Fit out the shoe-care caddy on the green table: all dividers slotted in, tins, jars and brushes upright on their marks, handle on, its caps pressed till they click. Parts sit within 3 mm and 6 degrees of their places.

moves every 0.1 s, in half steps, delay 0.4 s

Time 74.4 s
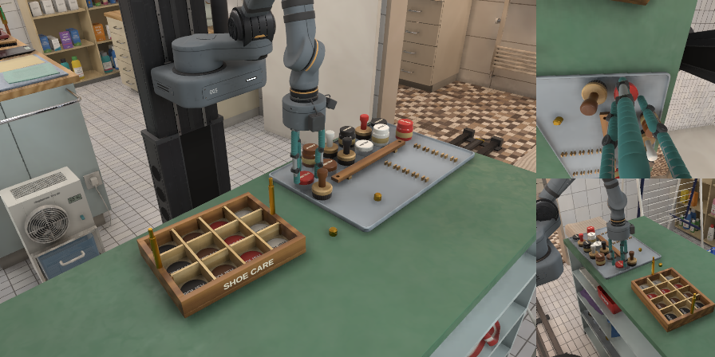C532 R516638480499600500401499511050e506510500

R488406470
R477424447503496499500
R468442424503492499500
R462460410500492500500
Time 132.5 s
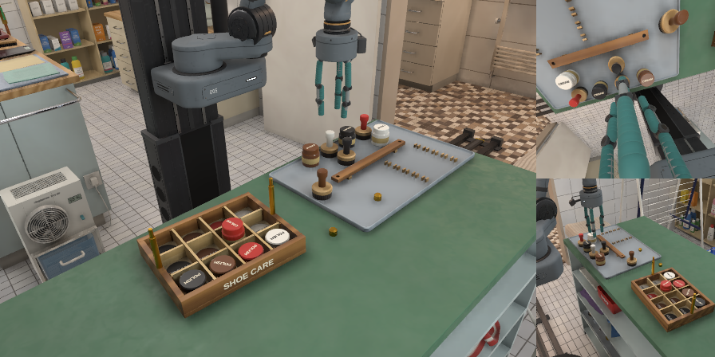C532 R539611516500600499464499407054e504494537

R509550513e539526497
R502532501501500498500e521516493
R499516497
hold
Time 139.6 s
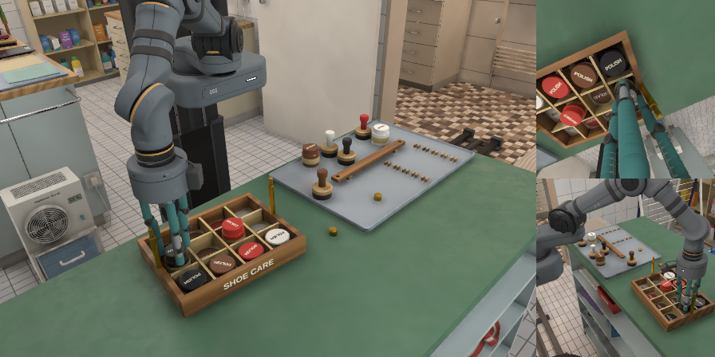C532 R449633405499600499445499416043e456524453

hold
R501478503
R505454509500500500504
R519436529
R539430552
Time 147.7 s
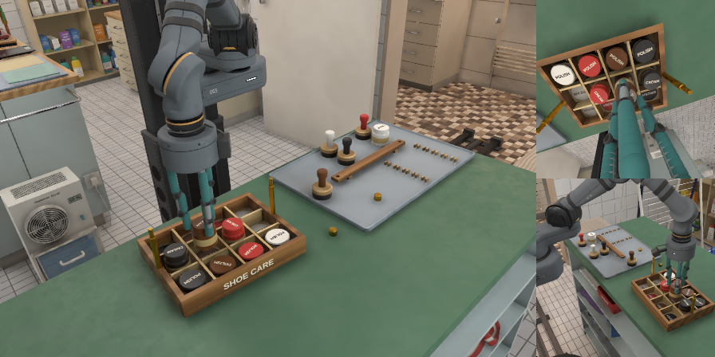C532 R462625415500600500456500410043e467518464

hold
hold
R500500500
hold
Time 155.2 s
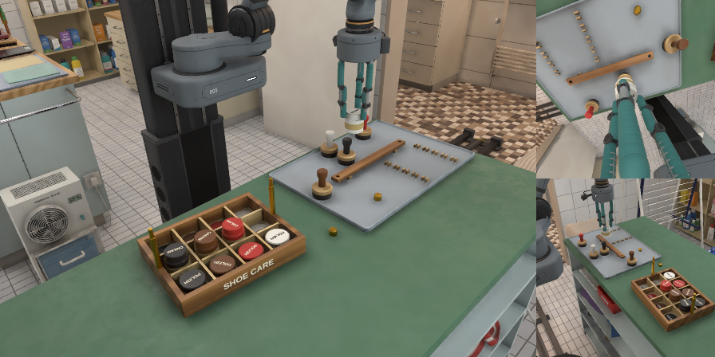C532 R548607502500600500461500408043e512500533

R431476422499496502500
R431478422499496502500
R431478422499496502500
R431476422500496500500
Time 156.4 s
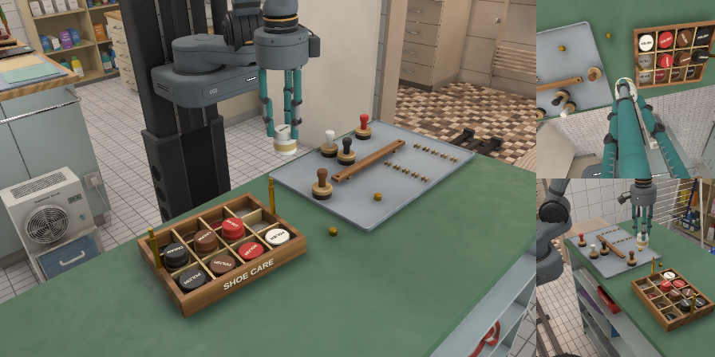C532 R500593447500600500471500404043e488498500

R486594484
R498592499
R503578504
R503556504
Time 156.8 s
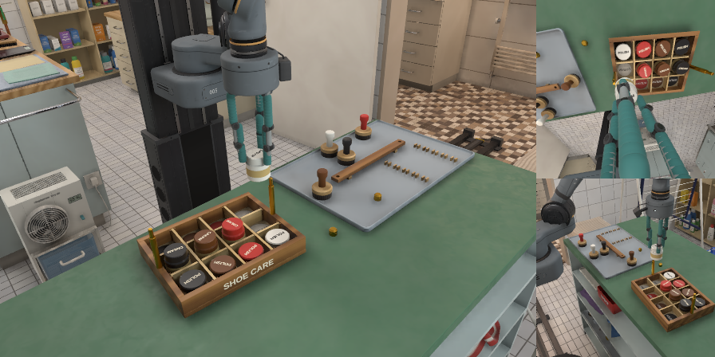C532 R488601435500600501473501404043e484502489

R502534501
R502516501
hold
hold
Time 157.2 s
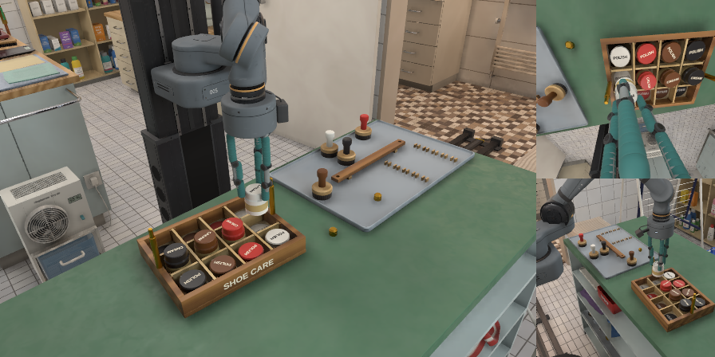C532 R488621434500600500474500404043e484510479

hold
hold
R503498504
R505502504
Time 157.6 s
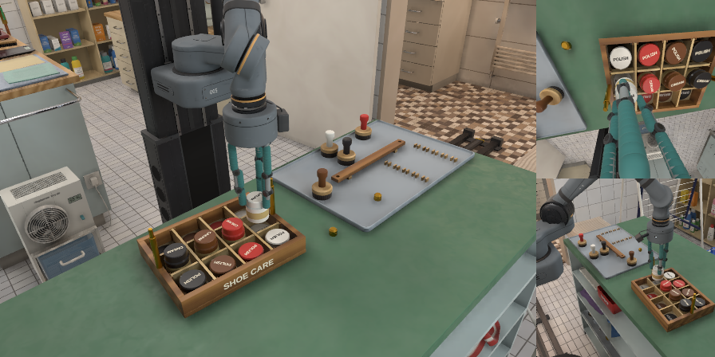C532 R488623434500600500473500404043e484511479

R503516504
R499530502
R500536500
R500534500
R500526500
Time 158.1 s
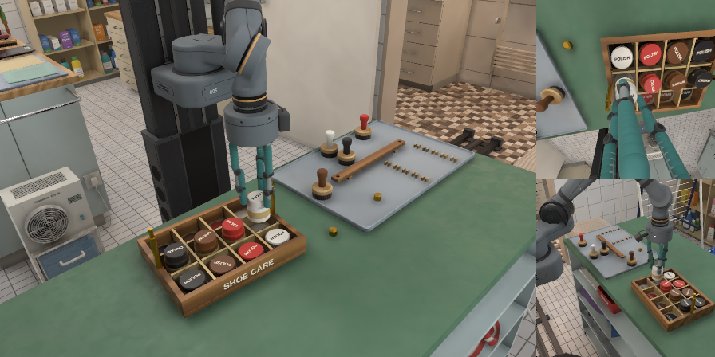C532 R488624434500600500473500404043e484511479

R500516500
R500506500
hold
hold
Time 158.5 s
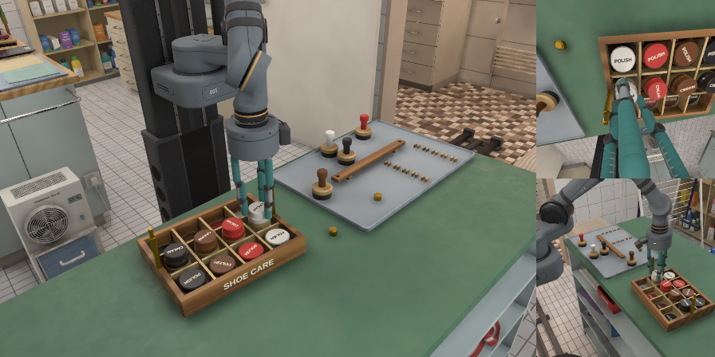C532 R488631435500600500473500404043e485515476

R500500500500502500510
R500500500500502500507
hold
R500500500
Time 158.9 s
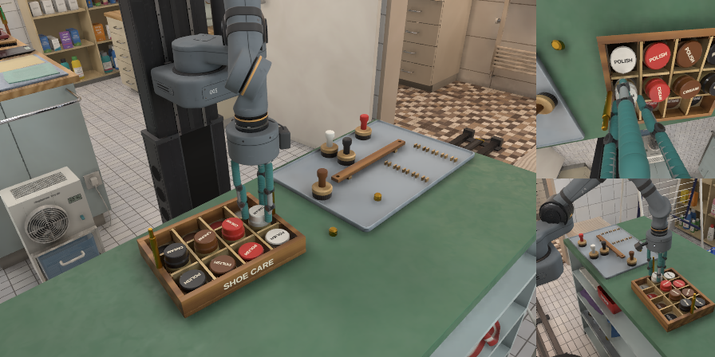C532 R488633435500600500473500404043e485516475

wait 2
R500480500
R500458500
R500432500
R502412501500498500488
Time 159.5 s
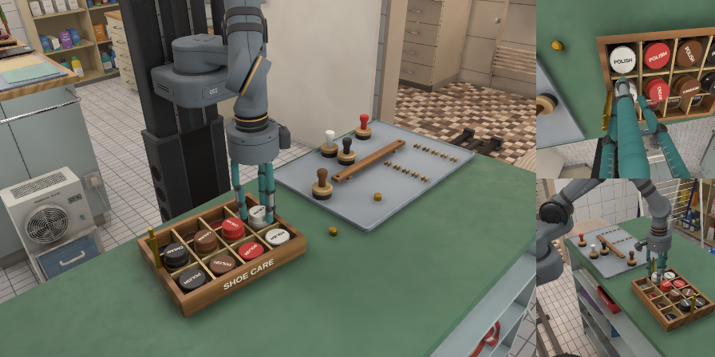C532 R488633434500600500473500404050e485516475

R511408510
R526416524
R548440543503502499500
R567466559
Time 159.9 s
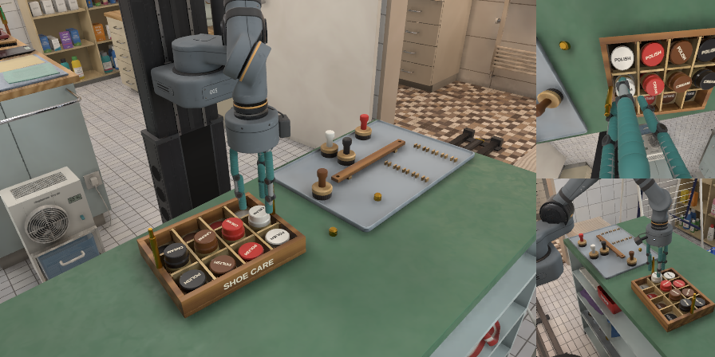C532 R488622434500600500473500404050e484509481

R577488566
R578500569
R576510568502502501500e543500550
R575516565
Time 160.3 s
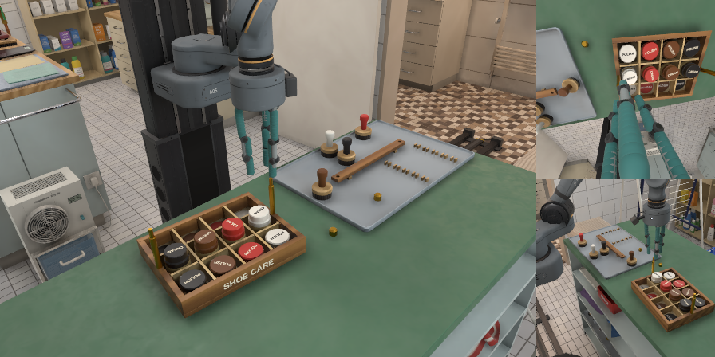C532 R494606440500600500473500404038e486503490

R571528564500502500500
R563542558
R545554540
R525558521
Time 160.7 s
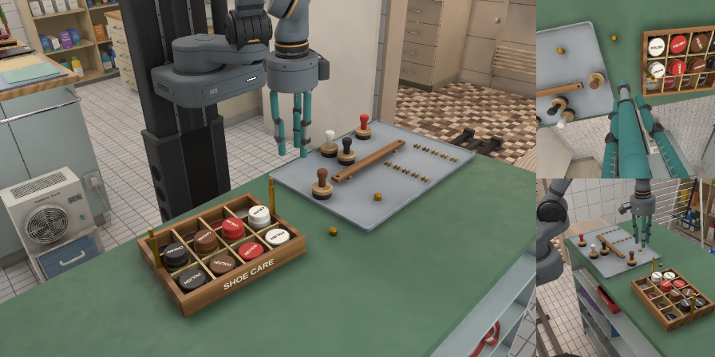C532 R511606454500600500472500404038e495500502

R509548509
R501532503
R500514500
hold
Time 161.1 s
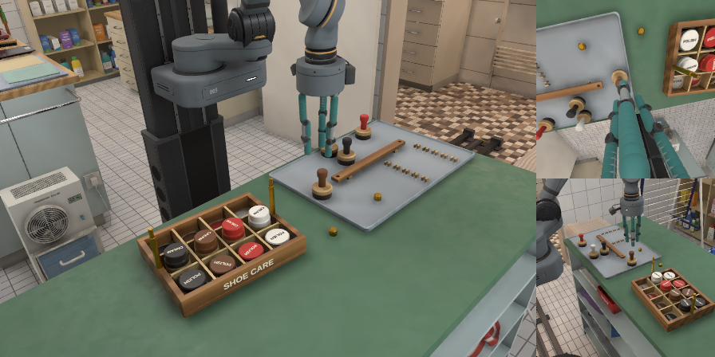C532 R524614467499600500471500404038e503503507

hold
hold
hold
R500514500
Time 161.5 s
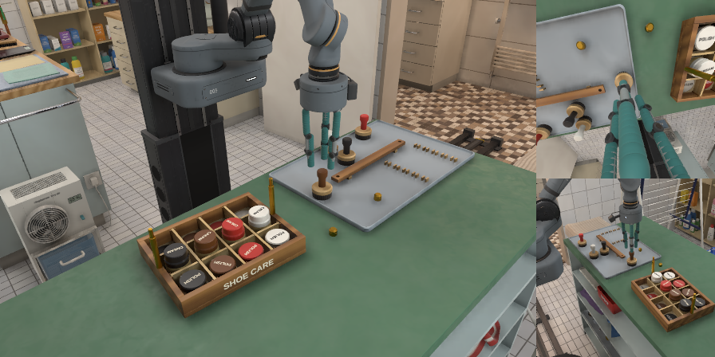C532 R525622468500600500471500404038e506506504

R500528500
R500534500
R501532498
R500524500
R500516500500500500484
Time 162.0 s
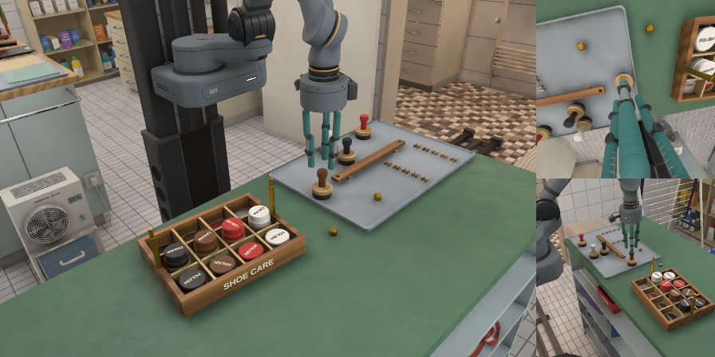C532 R526623468500600500471500404038e506507503

R500510500
R501504498
hold
hold
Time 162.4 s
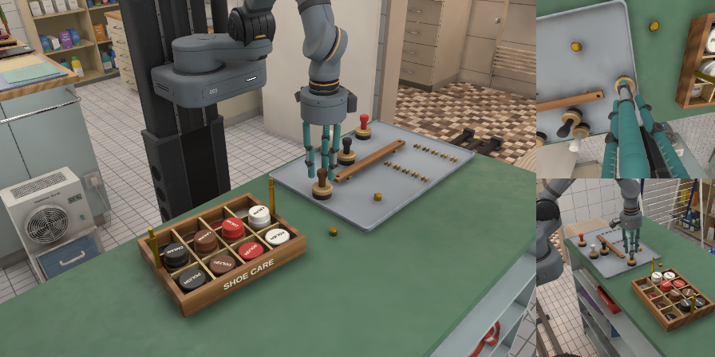C532 R526630467500600500471500404038e508510500

R500478500
R500452500
R500422500
R498402499
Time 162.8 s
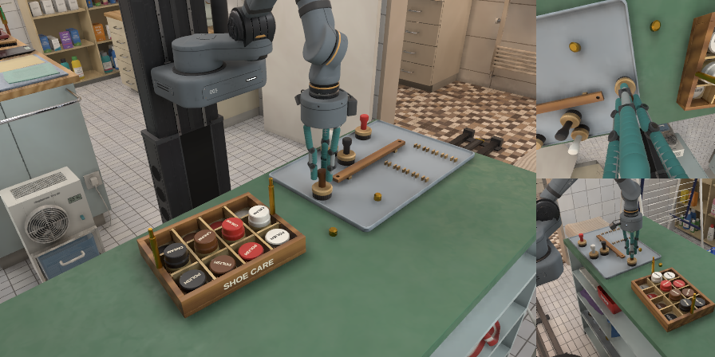C532 R526631467500600500471500404025e508511499

R487396494
R471402486
R448420470
R424442459
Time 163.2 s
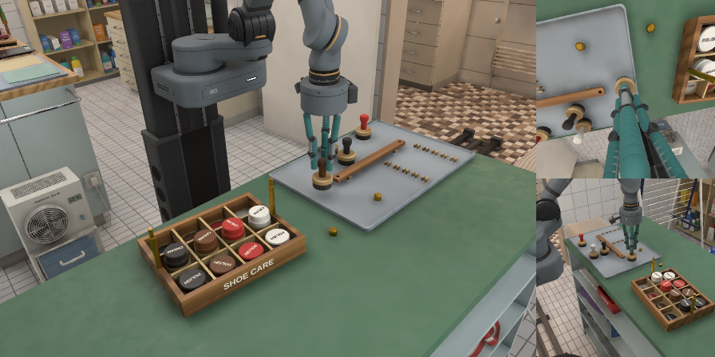C532 R526621467500600500471500404025e506506504

R409464449
R403480448
R403492448e463504471
R403496448
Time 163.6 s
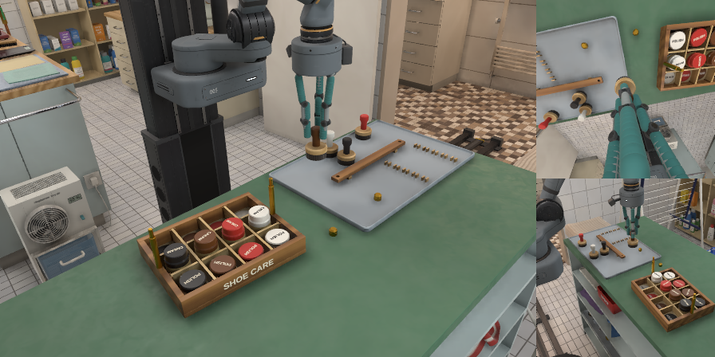C532 R519600464500600500471500404025e497497510

R403500448
R402502446
R401506447
R405510449
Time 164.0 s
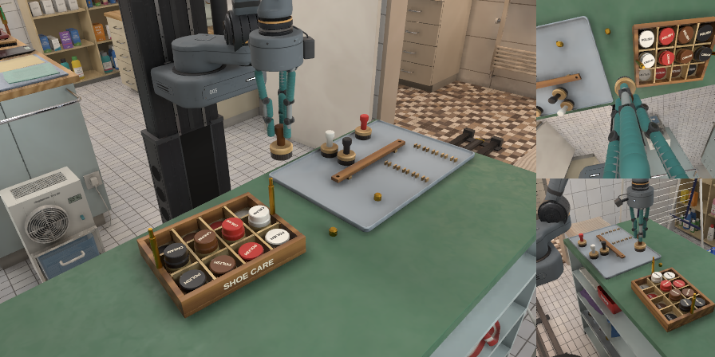C532 R499595453500600501471501404025e488496505

R406520450
R408532451
R419552456
R436570467
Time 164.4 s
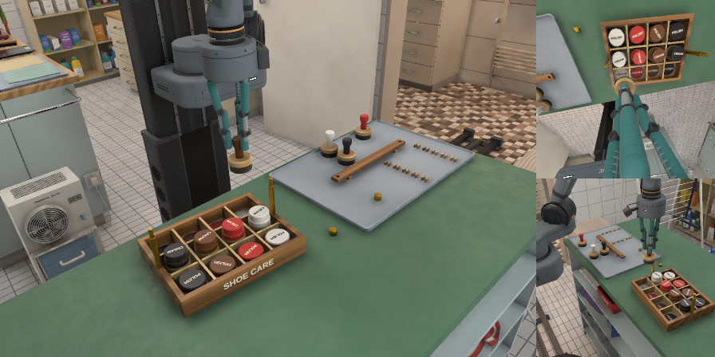C532 R477595441500600501471501404025e478498495

R463580480497502501500
R486578493
R500558500
R502536501
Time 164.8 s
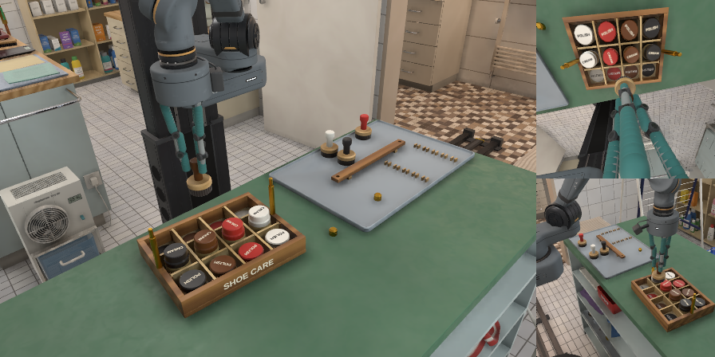C532 R456605430500600501471501404025e465505479

R502518501
hold
hold
hold
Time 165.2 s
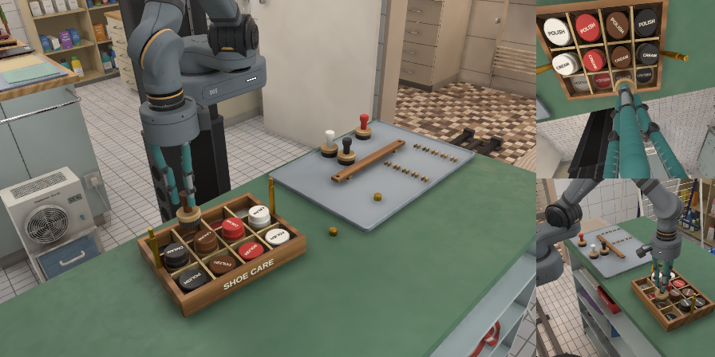C532 R452619428500600501470501404025e463510473

hold
R500516500
R499532502
R499538502498500499500
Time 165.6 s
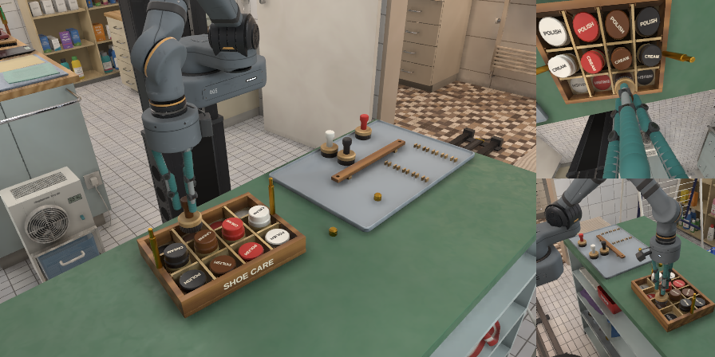C532 R453621428500600500470500404025e463511473

R500534500
R500526500
R500518500
hold
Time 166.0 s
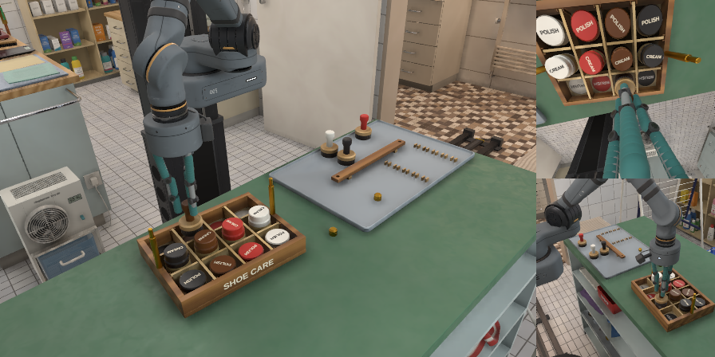C532 R453626428500600500470500404025e462513471

hold
hold
R500500500500500500507
hold
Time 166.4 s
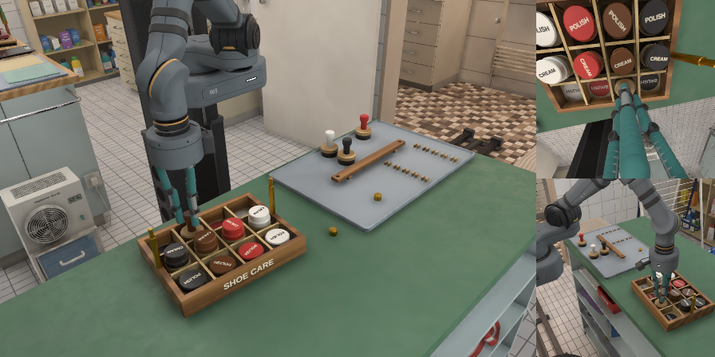C532 R452631428500600499470500404025e462515469

hold
hold
hold
hold
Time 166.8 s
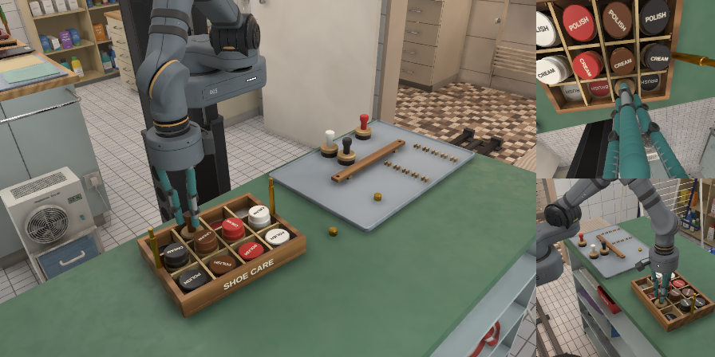C532 R452631428500600499470500404031e462515469

R502478501
R506452505500500500506
R524432525
R542426545
R559440562e546458574
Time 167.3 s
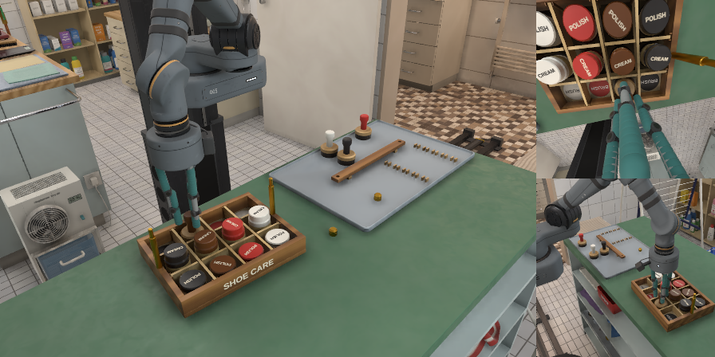C532 R453630428500600500470500404032e462515469

R571460573e552466576
R578476578e551470574
R579486581
R579492581
